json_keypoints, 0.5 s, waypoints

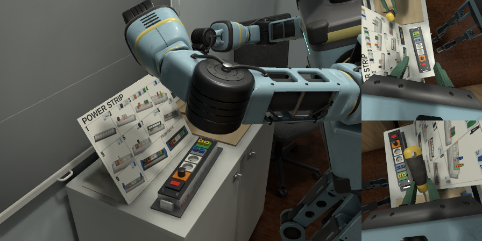R 490 -179 202, 18 53 -83, 96 -29 2, 27. L 473 114 370, -20 -38 -90, -78 62 -9, 64. Base. Camera 270 922 753, 19 -84 -51, -98 -21 -2
{"right": {"points": [467.8, -242.3, 301.3, 467.1, -171.7, 201.5, 512.0, -185.4, 202.5]}, "left": {"points": [496.5, 159.4, 478.1, 439.8, 140.4, 365.9, 505.3, 88.2, 373.2]}, "base": [0.0, 0.0, 0.000]}

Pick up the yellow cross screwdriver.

{"right": {"points": [425.2, -150.7, 295.5, 439.9, -62.8, 214.5, 459.5, -68.5, 214.5]}, "left": {"points": [480.2, 121.3, 433.9, 425.0, 70.1, 333.4, 495.0, 45.7, 334.8]}}
